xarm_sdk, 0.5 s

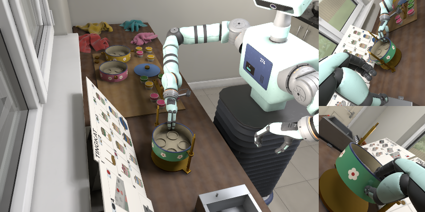R 493 78 94, 11 44 -89, 36 82 45, 0, tips 14 41 101, 19 51 105, 3 52 106. L 316 400 274, 6 -7 -100, -70 71 -9, 38, tips 13 -14 104, 18 -65 105, 4 -65 105. Base. Camera 781 778 796, -24 -74 -62, -96 27 5
right.set_servo_cartesian([492.7, 77.5, 94.0, 153.3, -4.0, 158.6])
right.set_gripper_position(0)
right.move_thumb(13.8, 40.8, 100.6)
right.move_index(18.6, 50.7, 105.4)
right.move_middle(3.3, 51.9, 105.6)
left.set_servo_cartesian([316.4, 399.5, 273.9, -174.7, 0.0, -135.5])
left.set_gripper_position(397)
left.move_thumb(13.0, -14.4, 104.3)
left.move_index(17.7, -64.7, 105.5)
left.move_middle(3.6, -64.6, 105.1)
base.move(0.0, 0.0, 0.0)

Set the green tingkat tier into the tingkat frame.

right.set_servo_cartesian([491.9, 77.1, 42.7, 152.2, -4.6, 158.4])
right.move_thumb(15.6, 51.7, 95.1)
right.move_index(17.9, 43.7, 103.3)
right.move_middle(3.5, 47.1, 103.5)
left.set_servo_cartesian([316.3, 399.4, 273.9, -174.7, 0.0, -135.5])
left.set_gripper_position(398)
left.move_thumb(13.1, -14.1, 104.4)
left.move_index(17.7, -64.6, 105.5)
left.move_middle(3.6, -65.0, 105.3)
base.move(0.0, 0.1, 0.0)
